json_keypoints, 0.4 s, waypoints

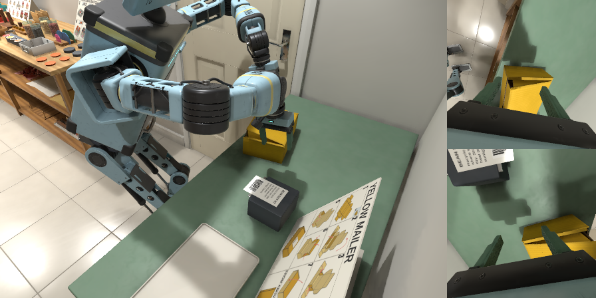R 530 -162 125, 18 2 -98, -90 42 -15, 80. L 505 159 144, 28 -20 -94, 90 -29 33, 80. Base. Camera 438 -924 715, -9 77 -64, 99 11 0
{"right": {"points": [508.8, -164.9, 243.0, 574.8, -183.0, 132.5, 485.3, -141.0, 117.4]}, "left": {"points": [471.0, 182.8, 257.1, 549.9, 144.6, 161.0, 459.8, 173.7, 127.8]}, "base": [0.0, 0.0, 0.000]}

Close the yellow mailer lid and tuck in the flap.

{"right": {"points": [500.2, -172.8, 242.6, 569.5, -183.3, 133.2, 475.7, -152.9, 116.5]}, "left": {"points": [471.0, 182.6, 257.0, 550.0, 144.7, 160.9, 459.8, 173.7, 127.7]}, "base": [0.1, 0.1, 0.000]}
